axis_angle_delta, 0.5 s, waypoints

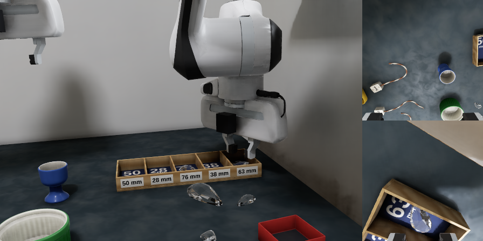R 684 -302 46, 0 0 -100, -77 -64 0, 34. L 633 120 250, 0 0 -100, 0 -100 0, 80. Camera 3 -205 267, 97 3 -22, 2 -100 -4

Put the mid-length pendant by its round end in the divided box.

right position: 0.2 0.1 -2.9; rotation: -0.01 0.10 -1.00 0.9
left position: 0.0 0.0 0.0
